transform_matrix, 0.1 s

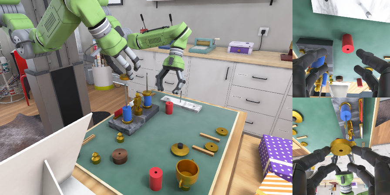R 455 -59 248, 13 51 -85, -98 22 -1, 37, tips 18 -27 147, 18 26 146, -18 19 145, -18 -18 145. L 503 149 113, 3 -44 -90, 100 7 0, 54, tips 18 35 147, 18 -35 147, -18 -35 147, -18 35 146. Base. Camera 820 -488 424, -51 74 -45, 83 56 -1
right matrix: -0.178 -0.976 0.126 0.455 -0.832 0.218 0.511 -0.059 -0.526 -0.014 -0.851 0.248; gripper: 0.037; thumb: 0.018 -0.027 0.147; index: 0.018 0.026 0.146; middle: -0.018 0.019 0.145; ring: -0.018 -0.018 0.145
left matrix: -0.064 0.997 0.031 0.503 0.897 0.071 -0.435 0.149 -0.436 0.000 -0.900 0.113; gripper: 0.054; thumb: 0.018 0.035 0.147; index: 0.018 -0.035 0.147; middle: -0.018 -0.035 0.147; ring: -0.018 0.035 0.146
base: 0.000 0.000 0.000

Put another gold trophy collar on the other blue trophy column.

right matrix: -0.100 -0.993 0.056 0.440 -0.842 0.114 0.528 -0.051 -0.530 0.006 -0.848 0.244; gripper: 0.021; thumb: 0.018 -0.021 0.146; index: 0.018 0.018 0.144
left matrix: -0.064 0.997 0.032 0.504 0.898 0.072 -0.434 0.149 -0.436 0.001 -0.900 0.113; gripper: 0.055; index: 0.018 -0.036 0.147; ring: -0.018 0.035 0.147
